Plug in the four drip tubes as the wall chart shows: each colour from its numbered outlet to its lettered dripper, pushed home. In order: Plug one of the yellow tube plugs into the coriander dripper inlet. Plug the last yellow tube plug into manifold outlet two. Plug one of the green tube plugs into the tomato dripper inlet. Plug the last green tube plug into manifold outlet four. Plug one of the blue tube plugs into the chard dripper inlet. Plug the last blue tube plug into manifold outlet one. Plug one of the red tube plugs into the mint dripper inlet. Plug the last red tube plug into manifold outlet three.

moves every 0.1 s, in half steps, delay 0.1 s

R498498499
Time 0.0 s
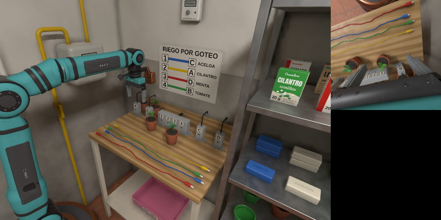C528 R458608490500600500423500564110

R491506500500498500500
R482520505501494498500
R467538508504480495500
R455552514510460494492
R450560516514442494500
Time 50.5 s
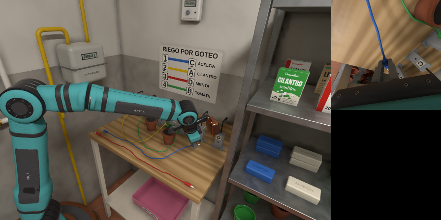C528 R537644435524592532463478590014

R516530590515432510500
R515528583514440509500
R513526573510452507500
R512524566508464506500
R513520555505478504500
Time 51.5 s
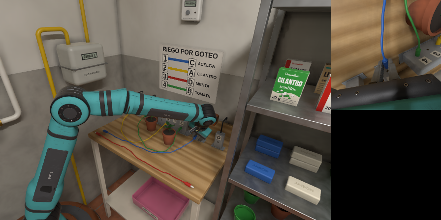C528 R542654462494588546424466555014

hold
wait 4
R500496500
R504496502
R507496503
R508498506
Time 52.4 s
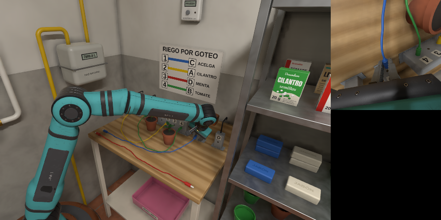C528 R543654463494588546424466555014

R507498508
R506498512
R506496512
R506496512
R507496512
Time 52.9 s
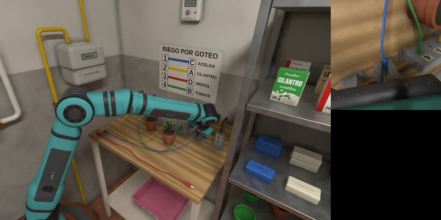C528 R545654465494588546424466555014

R509496513
R509496513
R508496515
R508496515
R507496512
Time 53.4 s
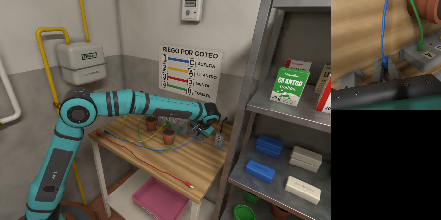C528 R547654467493589546424466555014

R498496499501500498500
hold
hold
hold
hold
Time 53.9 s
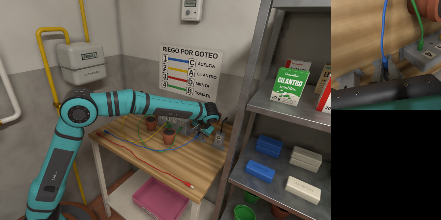C528 R547654467494589546424466555014

hold
R496496498503500499500
R495496497
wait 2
R498496499
R499496502500500500514
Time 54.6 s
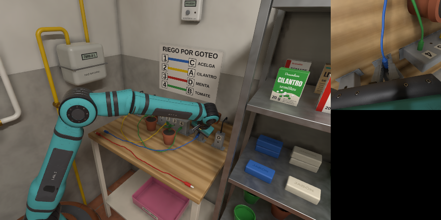C528 R547654467494588547424466555014

hold
hold
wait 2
R496494498
R496490494
R494476490
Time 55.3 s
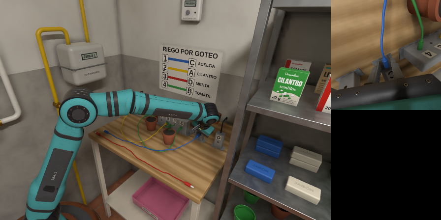C528 R547654467494588547424466555028

R489458486
R479426483498500499500
R467396482496500500507
R444380491492498498500
R420384504486496498515
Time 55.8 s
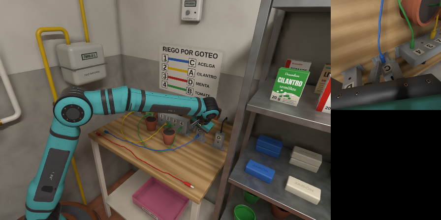C528 R544643464494589546424466555034

R395410525478496494500
R380436542475496492515
R370464557474496490500
R368480565477496489515
R369490570479498488500
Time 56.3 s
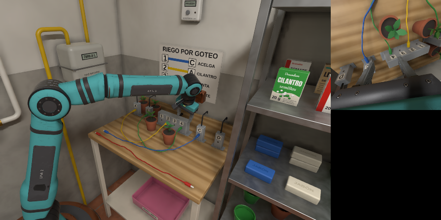C528 R520625471498595531421480558074

R369492572482498487515
R370496571483500485500
R371500569485500486507
R381506562487500489500
R395510556492498494500
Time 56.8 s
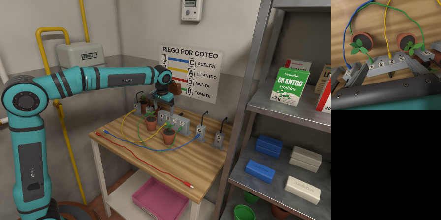C528 R495625485507598518419495559102

R420514546495498497500
R441512536
R462508524
R475504515
R486500506
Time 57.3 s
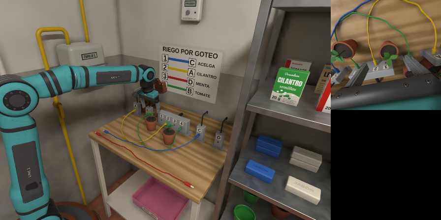C528 R477627495511598514419501558102

hold
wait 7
R499498497
hold
hold
hold
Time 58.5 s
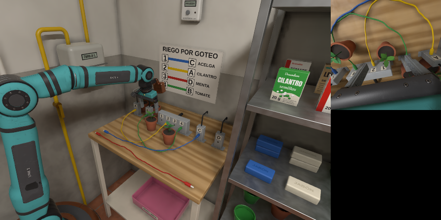C528 R476628496510598514419500558102

R502518501
R503540504
R506574510500502500500
R509592513
R507594512
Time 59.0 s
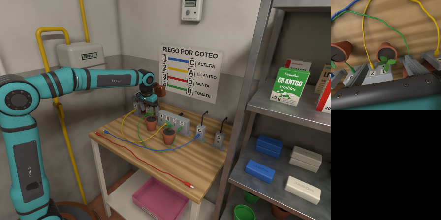C528 R477638497510599514419500559102

R506576510
R504550506
R503530504
hold
hold
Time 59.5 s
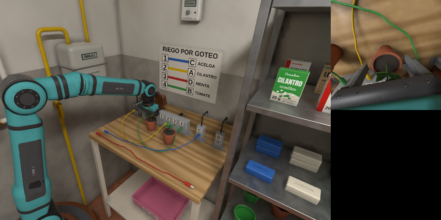C528 R478650499510599514419500559102

hold
R498498499500500500472
R498498499
hold
hold
R498494499
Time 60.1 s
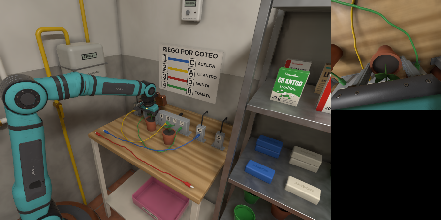C528 R478650499510598514419500559078

R496486500500500500495
R491480505
R482478509
R477484516
R470490521
R470496521
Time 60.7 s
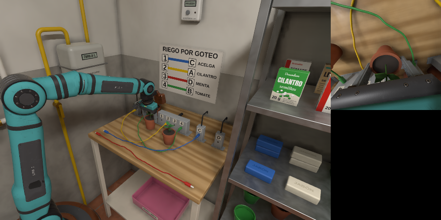C528 R476648501510599514419500559078

R471500519
R479506512
R488512506
R495512502
hold
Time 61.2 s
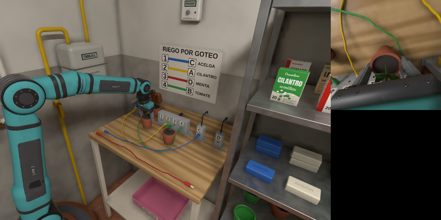C528 R471649504510599514419500559078

R498500499
hold
hold
R499498497500500500524
hold
hold
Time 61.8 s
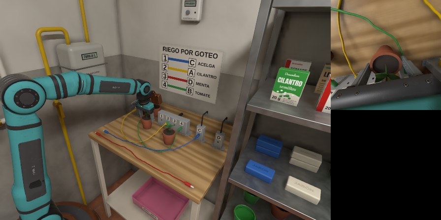C528 R471650504510599514419500559101

hold
R493496492
R483490476
R465480454500490500500
R444472433501476498500
R427468427503456499493
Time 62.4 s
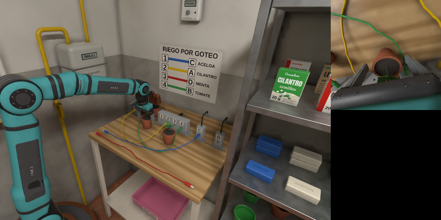C528 R468649499510599514418500557102

R418474436503438499500
R416482453503426499486
R415488468503422499500
R412492475504420502486
R408496480502420501500
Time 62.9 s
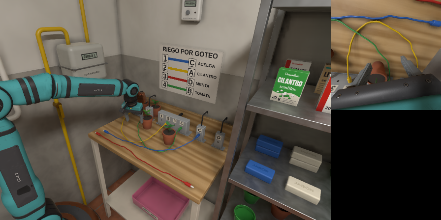C528 R452645488504598519402501517080

R407500486501420503485
R408506489499420502500
R409512491497420501486
R410520494496420500500
R412522498496424498493
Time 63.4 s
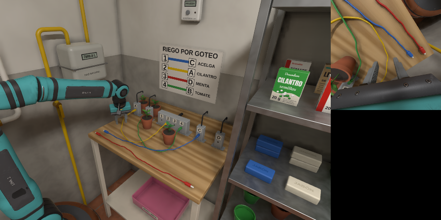C528 R432646485492598518409501458037

R418528500497432501500
R426528502497446501500
R435528502499462502500
R448522502500478500500
R462516500
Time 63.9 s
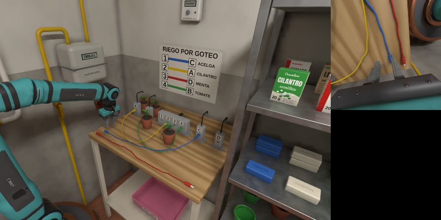C528 R415652485487599510439500421030

R478508500
R489502499
hold
hold
hold
hold
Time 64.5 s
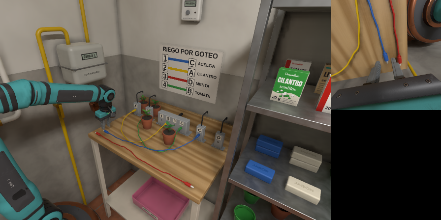C528 R410654485486599510442500418030

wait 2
R498516499500500500496
R497534501
R496546500
R496544500
R496534500
R497522501
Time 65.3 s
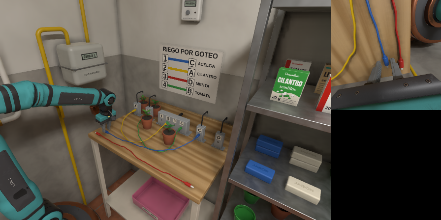C528 R410661485486599510442500418026

hold
R498504499500500500474
hold
hold
hold
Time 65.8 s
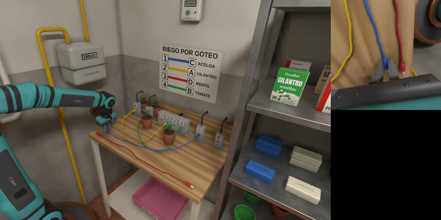C528 R409664486486599510442500418014

R501496498
R508484497
R520464496499502502500
R540438495498510504500
R562416492496522505500
R580408490494538508500
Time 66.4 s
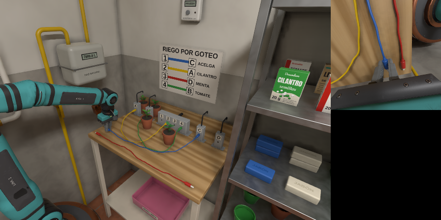C528 R414657485485598510440499420014

R593410487492550512500
R602424487493558514500
R607434485495560515500
R612446485497562516500
R613452486498562517500
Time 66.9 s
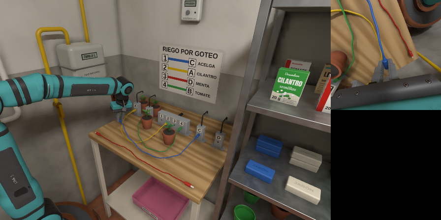C528 R437639483479597513412487454014

R619462489498564517500
R620468491497564516500
R623474499497564516500
R622480510497562516500
R621486525496562518500
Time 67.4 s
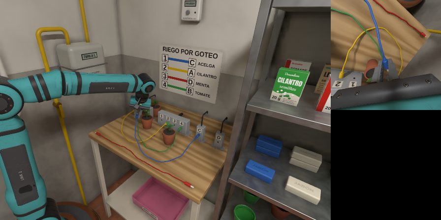C528 R464632482474594523404474500014

R618496541496562518500
R605516558496560518500
R588536567498558517500
R562560565502552514500
R537572558504542511500
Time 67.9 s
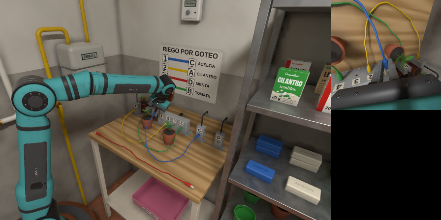C528 R485635492473591531416462538014

R516576545504530506500
R501570534503520504500
R496558522502512501500
R495542515
R496528509
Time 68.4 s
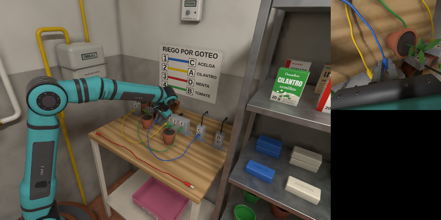C528 R488651501476589538427458553014

R495518506
R495510502
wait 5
R497498501
hold
hold
hold
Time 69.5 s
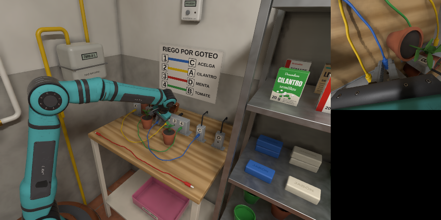C528 R488654502476589538426458553014

R500496500
R504498502
R507500503
R508500506500502500500
R507498508
R506498510
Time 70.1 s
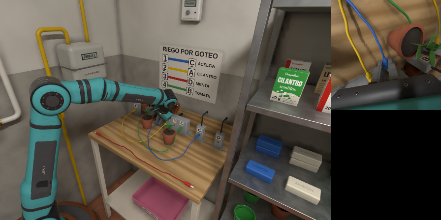C528 R489654503476589538427458553014

R506498510
R508498511
R507498512
R507498512
R507498512
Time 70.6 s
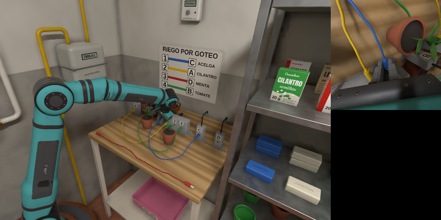C528 R491654505476589538427458554014

R509498513
R511498514503500499500
R509498513
R498498499501500498500
hold
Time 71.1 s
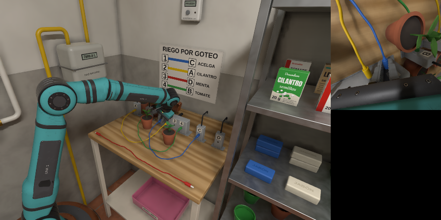C528 R492654507475589537427457553014

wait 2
R496498498500500500500
hold
R497498496
R495498496
hold
